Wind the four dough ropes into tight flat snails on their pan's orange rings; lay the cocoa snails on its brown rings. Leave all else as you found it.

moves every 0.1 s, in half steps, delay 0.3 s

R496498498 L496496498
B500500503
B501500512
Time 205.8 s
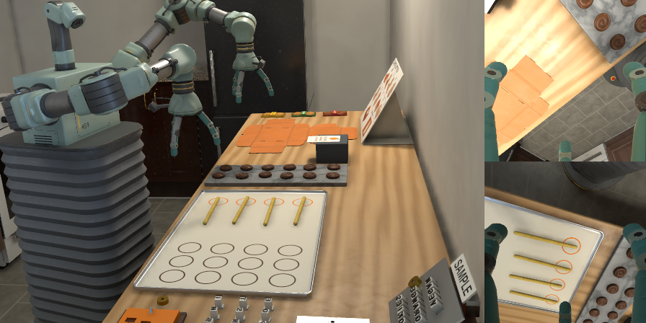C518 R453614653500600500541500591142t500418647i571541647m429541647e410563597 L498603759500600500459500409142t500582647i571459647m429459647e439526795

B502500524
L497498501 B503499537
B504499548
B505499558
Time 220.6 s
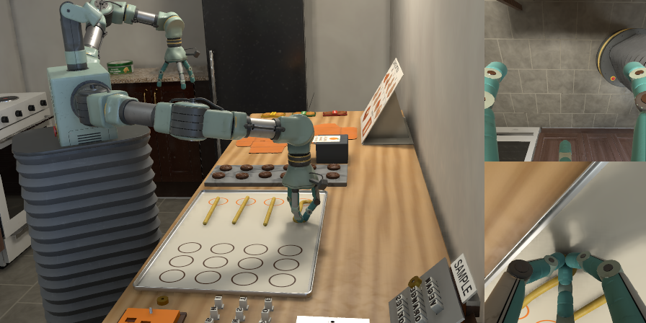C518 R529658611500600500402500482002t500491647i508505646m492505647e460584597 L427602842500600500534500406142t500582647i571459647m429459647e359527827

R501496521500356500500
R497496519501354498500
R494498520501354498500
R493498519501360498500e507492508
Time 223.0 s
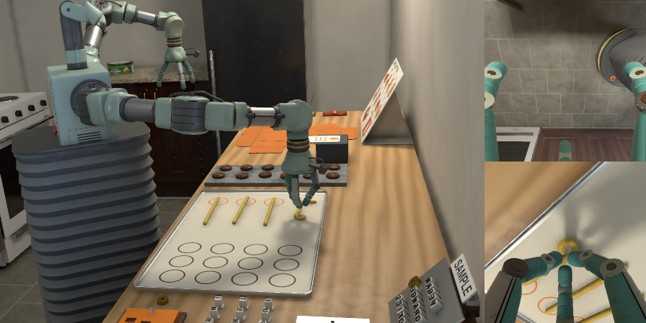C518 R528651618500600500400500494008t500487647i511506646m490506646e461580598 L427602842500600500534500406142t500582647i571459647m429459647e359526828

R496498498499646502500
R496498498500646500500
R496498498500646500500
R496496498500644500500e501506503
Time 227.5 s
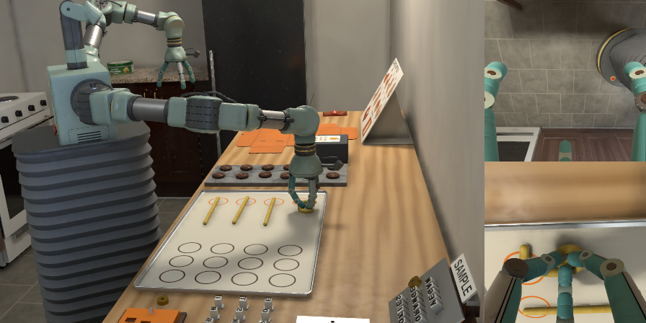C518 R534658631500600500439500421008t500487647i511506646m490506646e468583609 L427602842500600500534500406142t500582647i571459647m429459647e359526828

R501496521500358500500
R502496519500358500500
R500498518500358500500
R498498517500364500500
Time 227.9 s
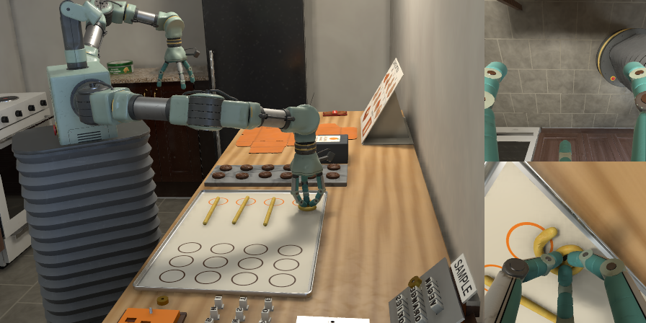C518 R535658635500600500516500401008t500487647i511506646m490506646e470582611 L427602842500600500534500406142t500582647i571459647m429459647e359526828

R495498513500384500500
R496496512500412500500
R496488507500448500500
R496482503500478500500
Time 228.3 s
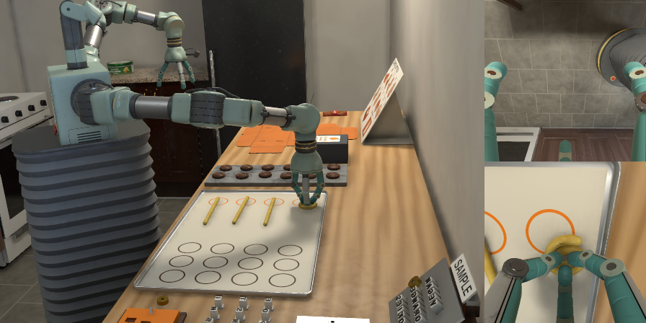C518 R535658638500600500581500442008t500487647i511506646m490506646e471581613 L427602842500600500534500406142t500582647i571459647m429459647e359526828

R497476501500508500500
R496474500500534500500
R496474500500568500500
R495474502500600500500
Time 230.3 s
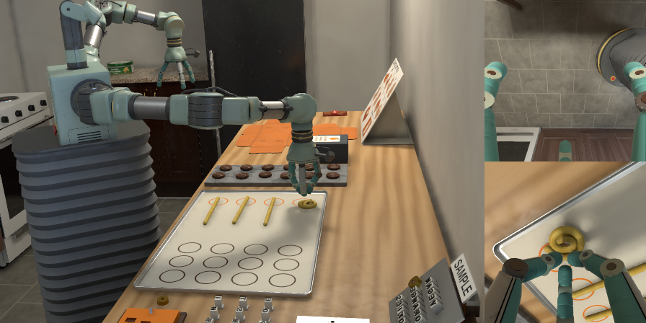C518 R534651641500600500404500472008t500487647i511506646m490506646e470581611 L427602842500600500534500406142t500582647i571459647m429459647e359526828

hold
R500506496
R503518490
R506528488
R506530488
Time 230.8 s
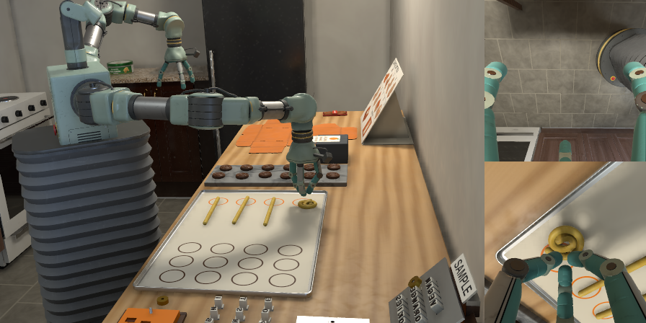C518 R534651641500600501402500479008t500487647i511506646m490506646e470582611 L427602842500600500534500406142t500582647i571459647m429459647e359526828

R505526491
R500518496500498500500
R497508501500482500500
R495502504500462500500
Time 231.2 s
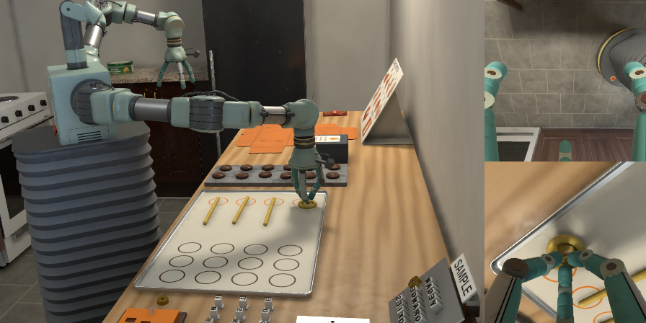C518 R535656639500600501402500479008t500487647i511506646m490506646e470584612 L427602842500600500534500406142t500582647i571459647m429459647e359526828

R493498510500428500500
R491498513500398500500
R490498515500376500500
R492498516501368498500
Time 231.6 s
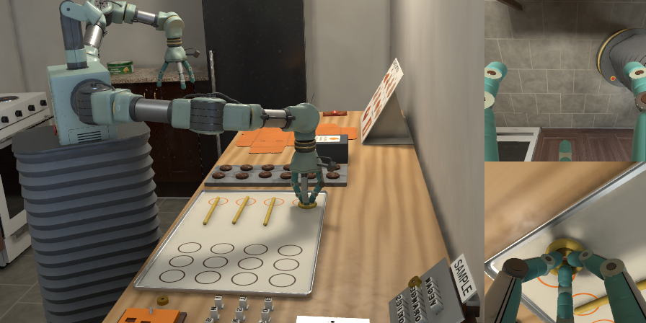C518 R535658639500600501406500467008t500487647i511506646m490506646e470585613 L427602842500600500534500406142t500582647i571459647m429459647e359526828

R492496516501366498500
R492496516501364498500
R490498515500364500500
R491498513500364500500
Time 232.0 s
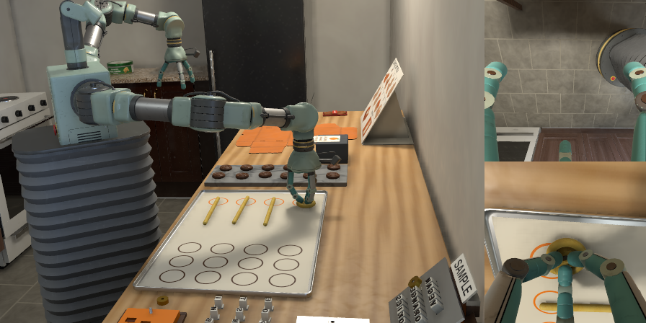C518 R534658642500600500447500415008t500487647i511506646m490506646e471584613 L427602842500600500534500406142t500582647i571459647m429459647e359526828

R491498513500364500500
R492496512501364498500
R492496512500366500500
R492498512500370500500
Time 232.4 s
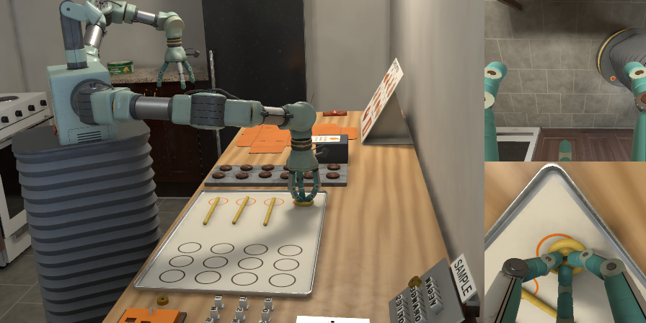C518 R533658644500600500521500402008t500487647i511506646m490506646e471582614 L427602842500600500534500406142t500582647i571459647m429459647e359526828

R493498510500390500500
R495496506500416500500
R496488503500452500500
R496480500t500503500i497499500m502499500
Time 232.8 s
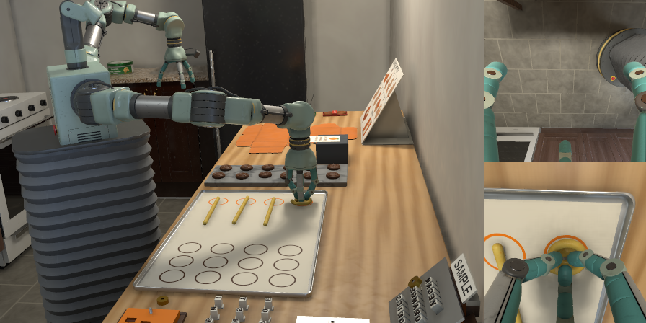C518 R532658646500600500582500443008t500487647i511506646m490506646e471581614 L427602842500600500534500406142t500582647i571459647m429459647e359526828

R490472502500506500500t500508496i491495495m509495495
R479468503500528500500t500515492i482490488m518489488
R453468509500558500500t500500501i500500501m500500501
R429472516500584500500t500503499i496498498m505498498
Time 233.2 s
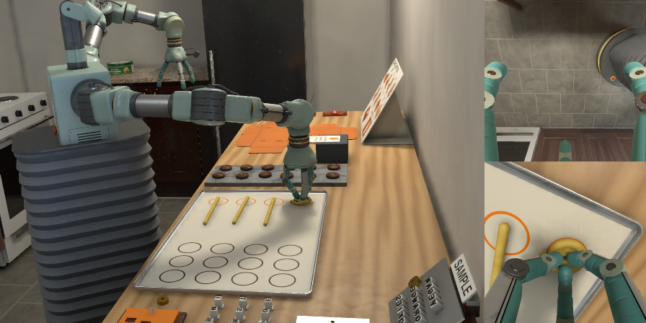C518 R532656647500600500595500469006t500489647i510505646m491505646e471580614 L427602842500600500534500406142t500582647i571459647m429459647e359526828

R407482520500602500500t500509495i488494493m512493492
R404488521500606500500t500499501i501501501m499501501e469494451
R418494516500594500500
R440496512502574501500
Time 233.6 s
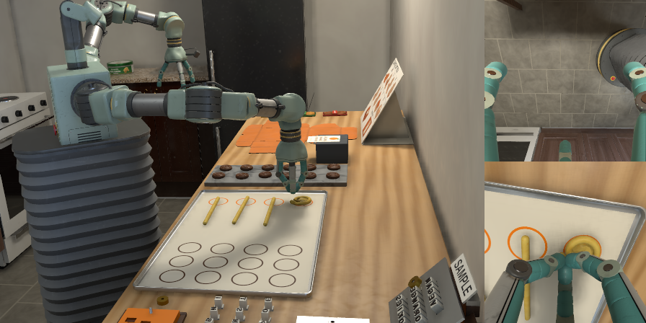C518 R524652649500600500580500440000t500492646i507504645m494504645e469577609 L427602842500600500534500406142t500582647i571459647m429459647e359526828

R465498507502548501500
hold
hold
hold
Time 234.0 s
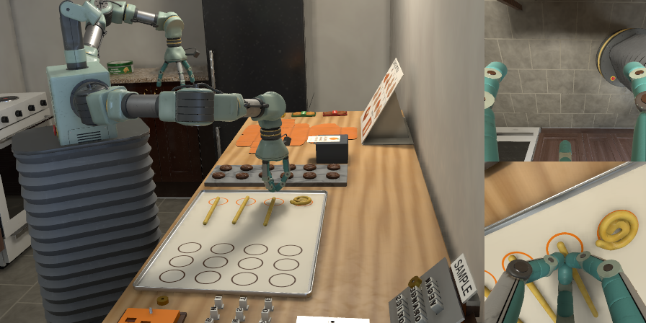C518 R511651652500600500540500409002t500490647i508504646m492504647e464577602 L426602842500600500534500406142t500582647i571459647m429459647e359526828

hold
R500508500
R500518500
R501530503
R501532503
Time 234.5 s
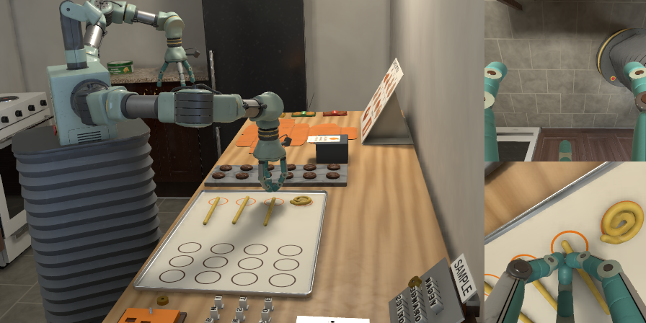C518 R510651652500600501534501406002t500490647i508504646m492505647e463577601 L427602842500600500534500406142t500582647i571459647m429459647e359526828

R501528503
R498520499500504500500
R498510499500520500500
R498504499500542500500
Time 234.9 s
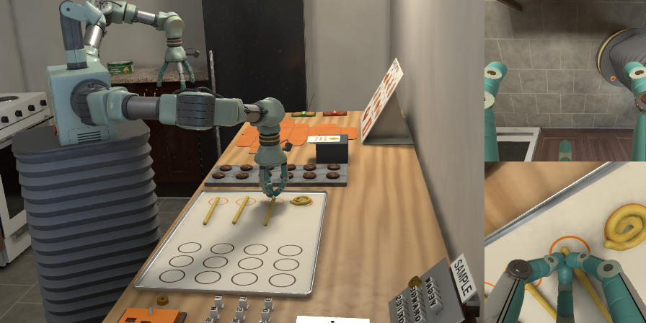C518 R511656652500600501534501406002t500490647i508504646m492505647e464579602 L427602842500600500534500406142t500582647i571459647m429459647e359526828

R500500500500578500500
R501500498500610500500
R504498497500632500500m499500500
R505498496500642500500
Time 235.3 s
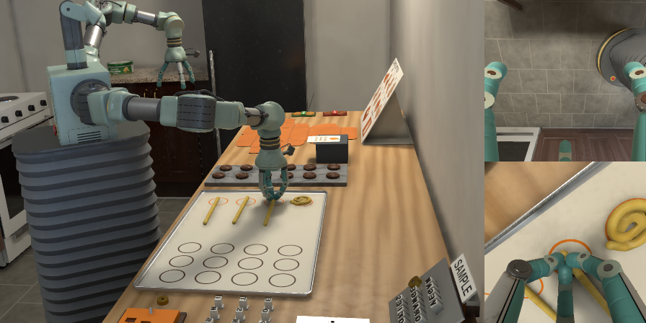C518 R511658652500600501521501402002t500490647i508504646m492505647e464581602 L426602842500600500534500406142t500582647i571459647m429459647e359526828

R506498496500644500500
R507498495500640500500
R505498494499618502500
R505496496499590502500
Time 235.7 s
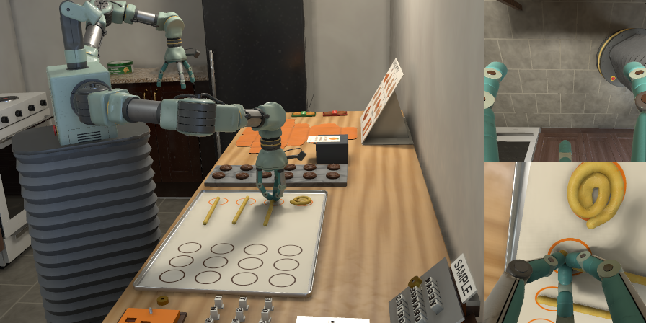C518 R512658652500600501451501413003t500490647i508504646m492505647e464583602 L427602842500600500534500406142t500582647i571459647m429459647e359526828

R502490496500552500500
R501482498500528500500
R496476494500522500500
R494472486500536500500
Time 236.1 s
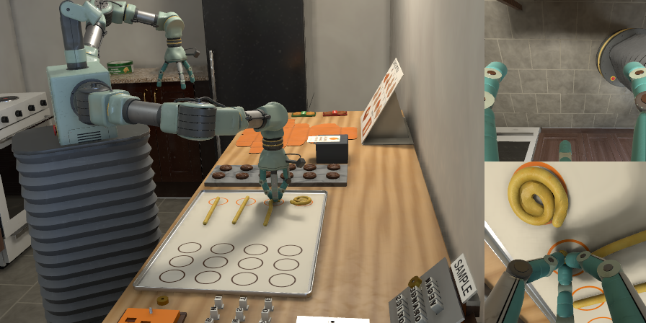C518 R513658651499600500408500460003t500490647i508504646m491505647e464585602 L427602842500600500534500406142t500582647i571459647m429459647e359526828

R490470470498568499500
R487470455498600499500
R484476438500622500500e469494460
R481484427500630500500
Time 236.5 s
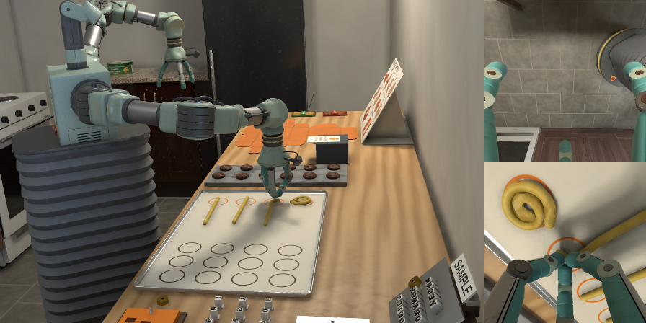C518 R513655650500600501403500477003t500490647i508505646m491505647e463585601 L427602842500600500534500406142t500582647i571459647m429459647e359526828

R481490423500632500500
R480494420500634500500
R480496420500634500500
R478498419500636500500
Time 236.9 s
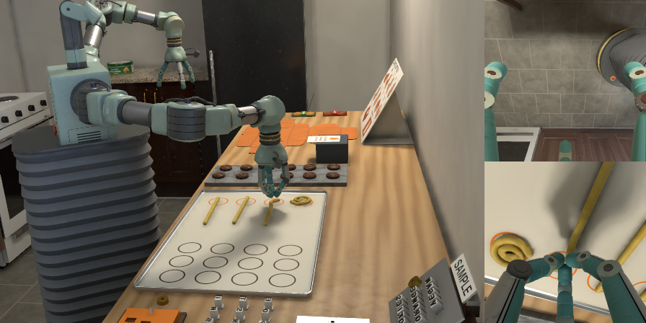C518 R511652640500600500409500542003t500490647i508505646m491505647e459584595 L427602842500600500534500406142t500582647i571459647m429459647e359526828

R480498420499634502500
R479498422499634502500
R482496426500634500500
R481498432500632500500
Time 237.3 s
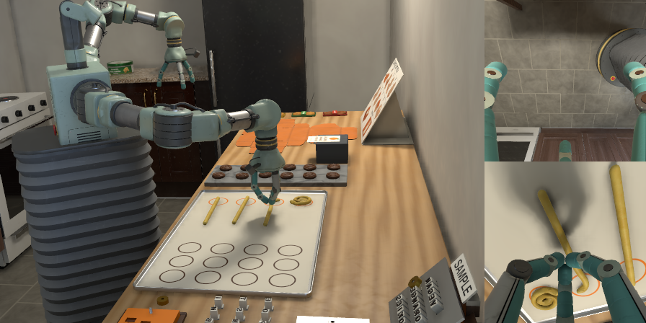C518 R508651627500600500463500593003t500490647i508505646m491505647e451585587 L427602842500600500534500406142t500582647i571459647m429459647e359526828

R485498445500614500500
R488498462500590500500
R492496480500554500500
R496496491
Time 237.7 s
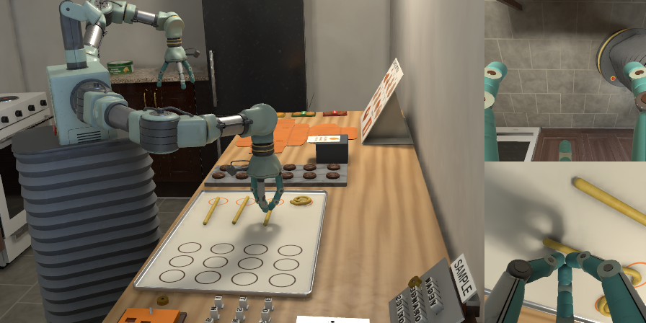C518 R505651615500600500537500593003t500490647i508505646m491505647e444586581 L427602842500600500534500406142t500582647i571459647m429459647e359526828

R498496499500508500500
hold
hold
R497498501
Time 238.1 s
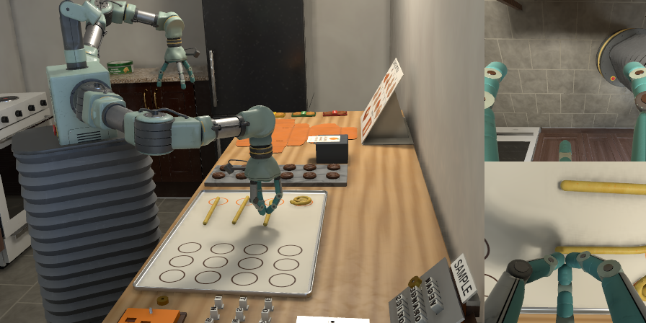C518 R504651611500600500564500577003t500490647i508505646m491505647e441586579 L427602842500600500534500406142t500582647i571459647m429459647e359526828

R497504501
R496514500
R494524499
R494528499
R496528498
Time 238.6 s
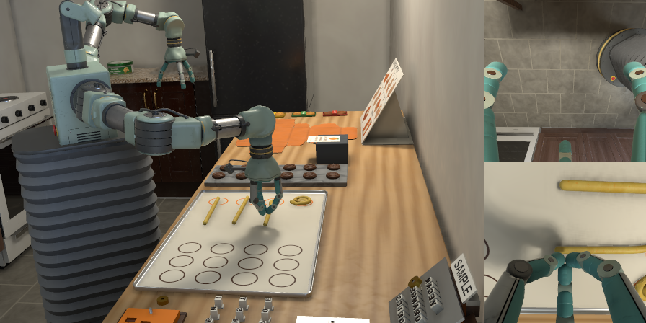C518 R504652611500600500565500576003t500490647i508505646m491505647e441586579 L427602842500600500534500406142t500582647i571459647m429459647e359526828

R496524498
R498516499500490500500
R497506501500472500500
R498500499500440500500
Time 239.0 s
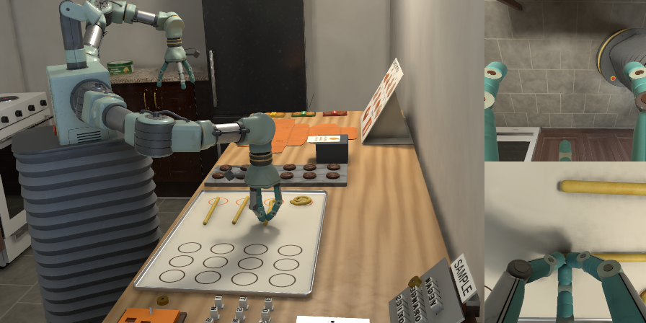C518 R503657611500600500565500576003t500490647i508505646m491505647e441587579 L427602842500600500534500406142t500582647i571459647m429459647e359526828

R500498500500404500500
R503498499500378500500e509490505
R504498500501362498500
R507496499501358498500t500500499
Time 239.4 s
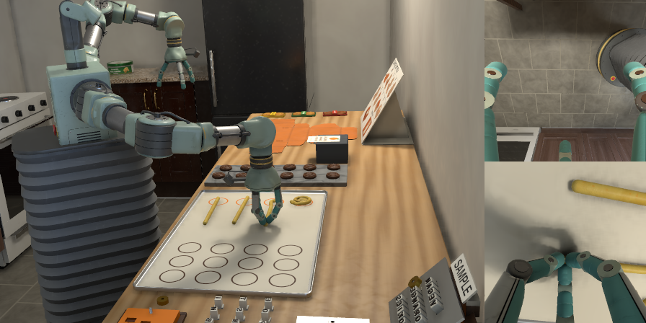C518 R503658611500600500549500587003t500490647i508505646m491504647e441588579 L427602842500600500534500406142t500582647i571459647m429459647e359526828

R507498499501354498500
R508498502500354500500
R511498505500354500500
R512496508500356500500
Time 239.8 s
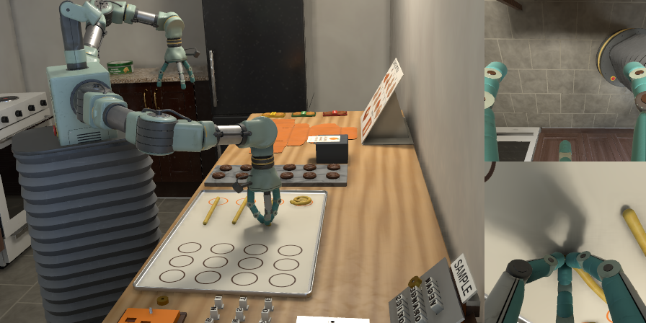C518 R505658611500600501475499597003t500490646i508505646m491504647e442586579 L427602842500600500534500406142t500582647i571459647m429459647e359526828

R511498510501356498500
R510496512501354498500
R509496513501354498500
R509496518501354498500
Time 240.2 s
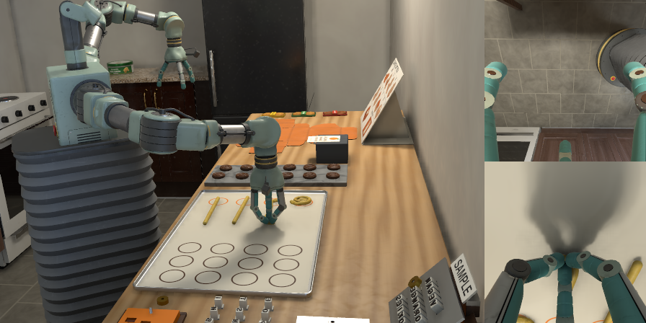C518 R507659612499600500412499547003t500490646i508505646m491504647e444586581 L427602842500600500534500406142t500582647i571459647m429459647e359526828

R506498519501354498500e520490514
R505498521501354498500
R503496520499354497500
R501496521498356499500
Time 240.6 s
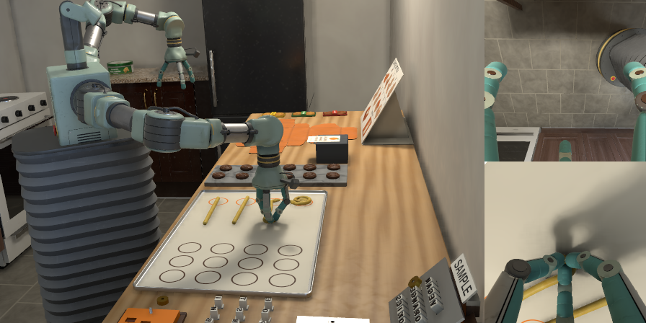C518 R508658614500600501406500467003t500490646i508505646m491504647e446586582 L427602842500600500534500406142t500582647i571459647m429459647e359526828

R498498521500356500500
R496498521500356500500
R493498519500356500500
R492496516501370498500
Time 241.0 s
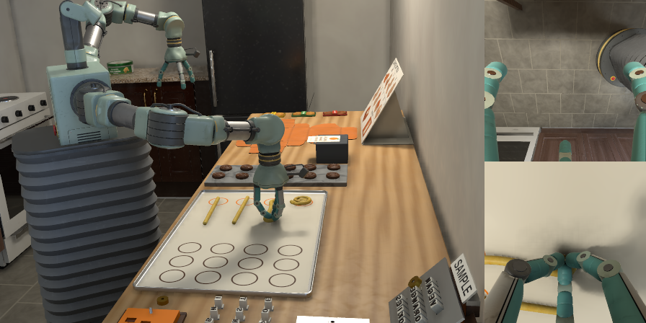C518 R509658617500600500460500408003t500490646i508505646m491504647e448584584 L427602842500600500534500406142t500582647i571459647m429459647e359526828

R494496512501396498500
R494492508500430500500
R495486502500462500500
R497478501500492500500t500497500i502501500m498502500
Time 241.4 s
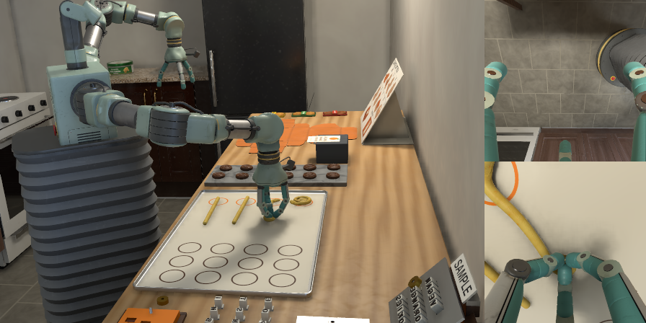C518 R509658620500600500536500407003t500490646i508505646m491504647e449583585 L427602842500600500534500406142t500582647i571459647m429459647e359526828

R498474499500520500500
R498470499500554500500
R496468498500592500500
R496470498500620500500
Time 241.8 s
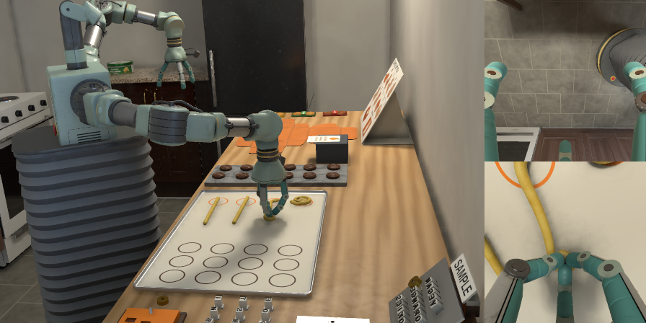C518 R508657621500600500556500417005t500489646i509505646m491505646e449583585 L427602842500600500534500406142t500582647i571459647m429459647e359526828

R496476498500636500500e503496499
R496484498500640500500e504496502
R498490499500642500500
R496496498500642500500
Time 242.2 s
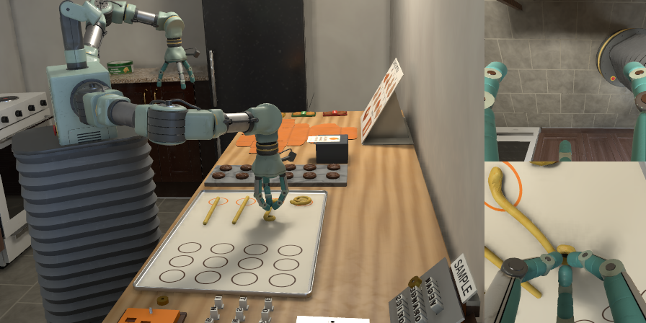C518 R508652621500600500508500400008t500488646i510506646m489506647e448582584 L427602842500600500534500406142t500582647i571459647m429459647e359526828

R496498498500642500500
R496498498500642500500
R496496498500642500500
R496496498500644500500
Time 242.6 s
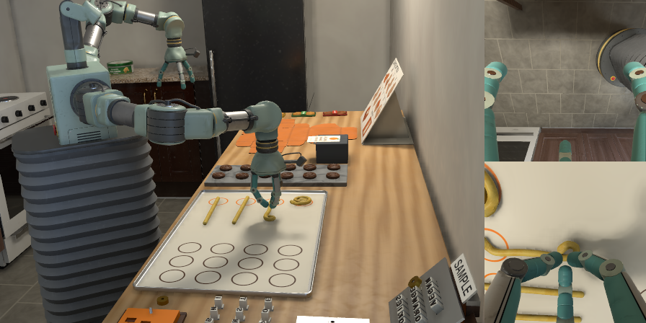C518 R508651620500600500434500425008t500488646i510506646m489506647e448582584 L427602842500600500534500406142t500582647i571459647m429459647e359526828

R495498497500644500500
R496498498500644500500
R496498498500642500500
R497496496500642500500
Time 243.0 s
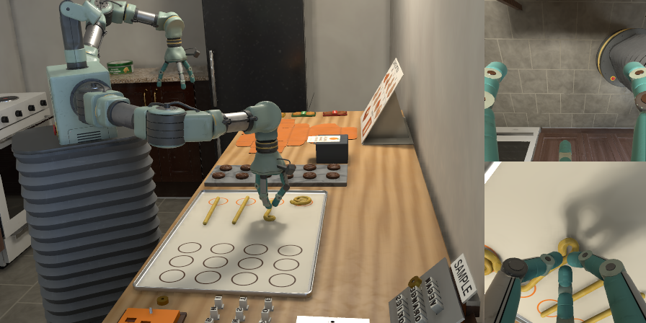C518 R508651620500600500400500496008t500488646i510506646m489506647e448584584 L427602842500600500534500406142t500582647i571459647m429459647e359526828

R497496496500642500500e504500502
R495498497500642500500
R496496498500642500500
R496498498500644500500
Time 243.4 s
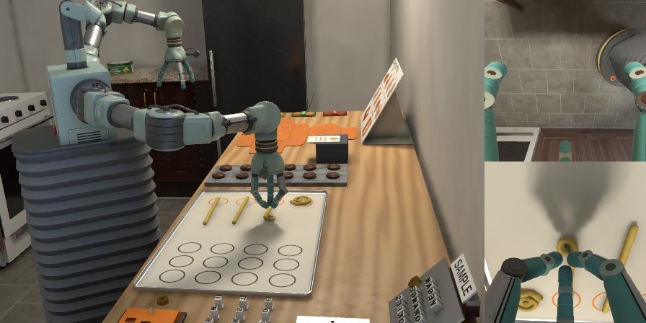C518 R508651620500600500428500569008t500488646i510506646m489506647e447585583 L427602842500600500534500406142t500582647i571459647m429459647e359526828

R496498498500644500500
R496498498500644500500
R496498498500642500500
R496496498500630500500
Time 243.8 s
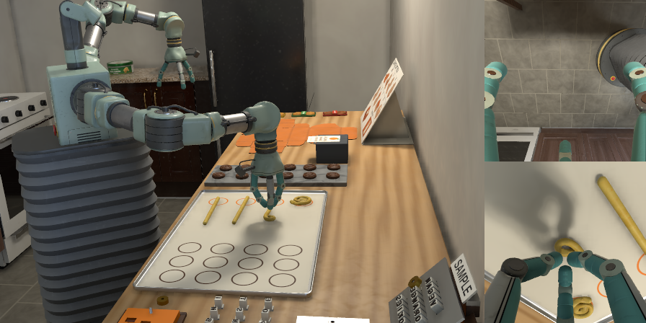C518 R507651619500600500501500600008t500488646i510506646m489506647e447585583 L427602842500600500534500406142t500582647i571459647m429459647e359526828

R496496498500608500500
R498496499500576500500
R498498499500544500500
hold
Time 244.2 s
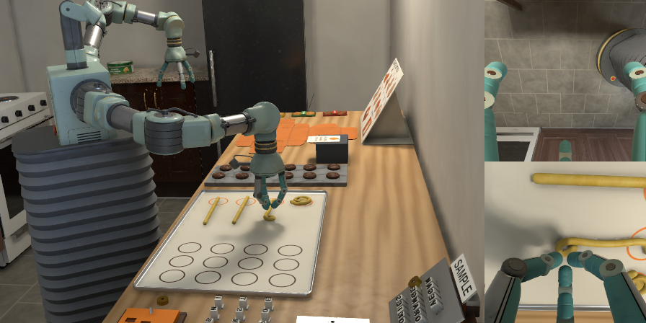C518 R507651619500600500571500571008t500488646i510506646m489506647e446587583 L427602842500600500534500406142t500582647i571459647m429459647e359526828

R497498501
hold
hold
R497506501
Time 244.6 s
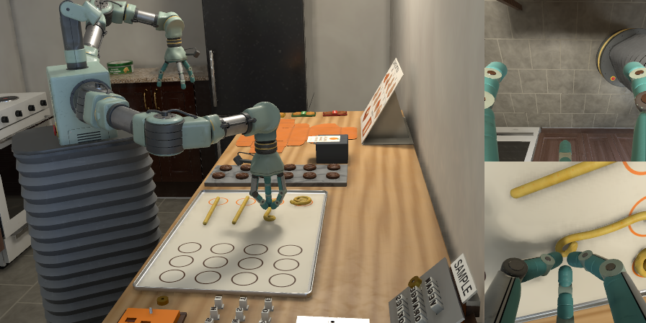C518 R507651619500600500587500550008t500488646i510506646m489506647e446588583 L427602842500600500534500406142t500582647i571459647m429459647e359526828

R497518501
R496528500
R496530500
R496526500
R497520501500496500500
R499510502500482500500
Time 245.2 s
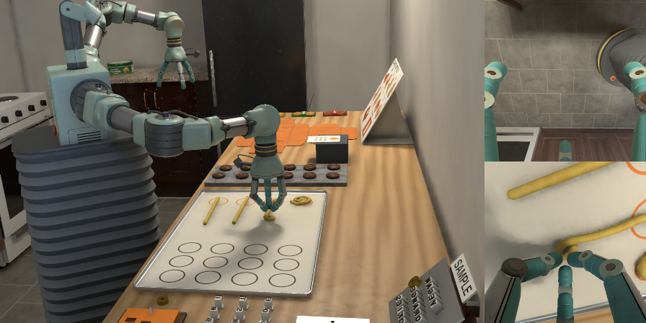C518 R507653619500600500587500550008t500488646i510506646m489506647e446589583 L427602842500600500534500406142t500582647i571459647m429459647e359526828

R500504504500460500500
R501500507501424498500
R502498510501394498500
R504498513500374500500
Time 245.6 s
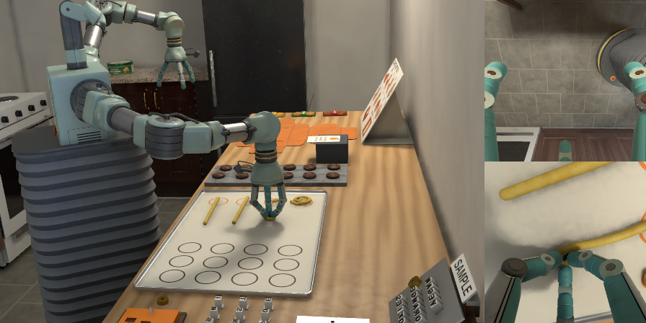C518 R507658619500600500586500552008t500488646i510506646m489506647e446590583 L427602842500600500534500406142t500582647i571459647m429459647e359526828

R508496515500364500500t500500501e520492517
R511496519500362500500e522488518
R513498518500360500500
R512498520500362500500
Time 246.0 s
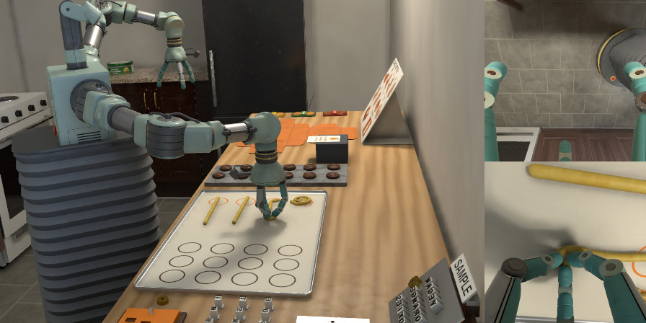C518 R507658620500600500549500587008t500488646i510506646m490506646e447590584 L427602842500600500534500406142t500582647i571459647m429459647e359526828

R512496520500360500500
R510496521501360498500
R506498519501360498500
R504498522501362498500
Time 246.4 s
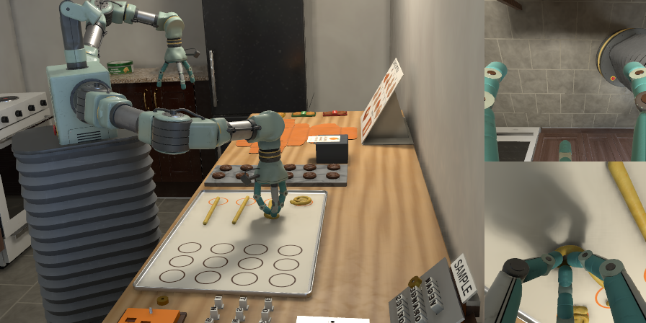C518 R510658623500600500473500596008t500488647i510506646m490506646e450588586 L427603842500600500534500406142t500582647i571459647m429459647e359526828

R502498523500362500500
R502496523500362500500
R501496521500360500500
R503496521500360500500
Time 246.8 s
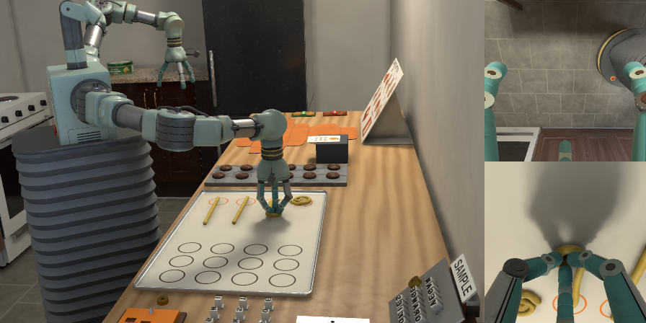C518 R511658627500600500413500549008t500488647i510506646m490506646e453587588 L427602842500600500534500406142t500582647i571459647m429459647e359526828

R503498521501360498500e515486514
R502498523501360498500
R501498521501362498500
R501496521500362500500
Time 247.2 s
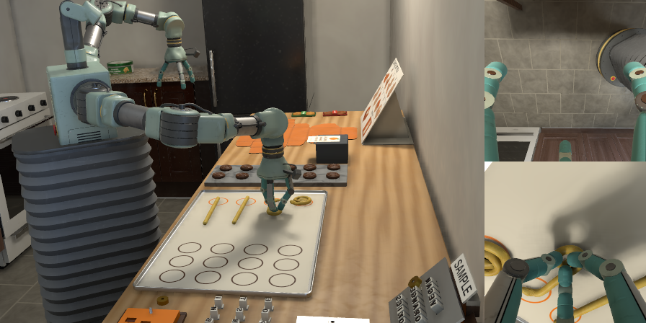C518 R512658630500600500404500473008t500488647i510506646m490506646e455586591 L427602842500600500534500406142t500582647i571459647m429459647e359526828

R501496521500362500500
R503498521500360500500
R503498521500360500500
R503496521500360500500
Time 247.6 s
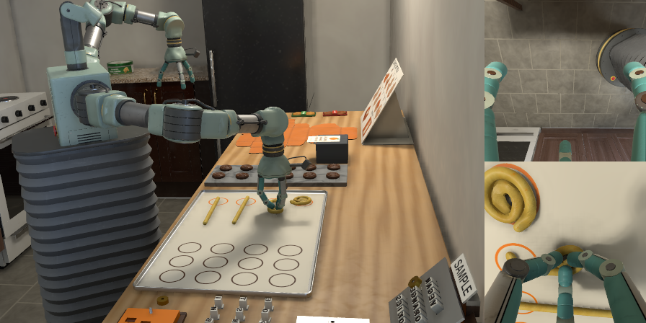C518 R513658634500600500452500412008t500488647i510506646m490506646e457584593 L427602842500600500534500406142t500582647i571459647m429459647e359527827

R502496519500360500500
R500496518500360500500
R497498519500362500500
R497498519501362498500
